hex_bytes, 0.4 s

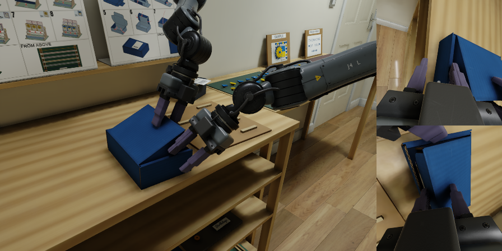R -54 315 652, -36 90 -25, -74 -44 -51, 41. L -9 350 538, -71 69 -13, -52 -40 76, 45. Base. Camera 423, 1 44 90, 100 -3 0

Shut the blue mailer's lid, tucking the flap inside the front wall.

7F471C834800800800931800800800800800800883800800800
